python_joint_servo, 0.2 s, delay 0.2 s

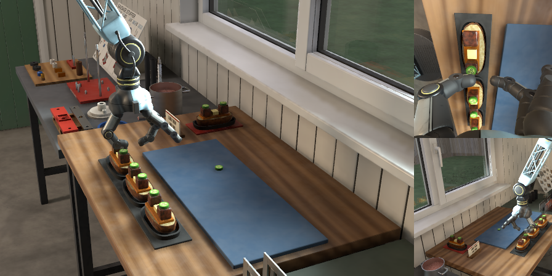R joints -22 43 -14 110 19 28 1, 675 116 94, 2 0 -100, 99 -11 2, 27, tips 0 -26 158, 30 121 160, 0 24 160, -30 122 159. Torso joints 575. Base. Camera 126 -1288 800, 44 79 -42, 87 -49 0
arm.servo_j([-0.375, 0.748, -0.238, 1.919, 0.330, 0.491, 0.017])
arm.gripper.move(0.027)
arm.move_thumb(0.000, -0.026, 0.158)
arm.move_index(0.030, 0.121, 0.160)
arm.move_middle(0.000, 0.024, 0.160)
arm.move_ring(-0.030, 0.122, 0.159)
torso.move(0.575)
base.move(0.000, 0.000, 0.000)

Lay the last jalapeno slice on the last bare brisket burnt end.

arm.servo_j([-0.278, 0.884, -0.255, 1.645, 0.326, 0.634, -0.040])
arm.gripper.move(0.029)
arm.move_thumb(0.000, -0.027, 0.158)
arm.move_index(0.030, 0.124, 0.157)
arm.move_middle(0.000, 0.025, 0.160)
arm.move_ring(-0.030, 0.124, 0.157)
torso.move(0.574)
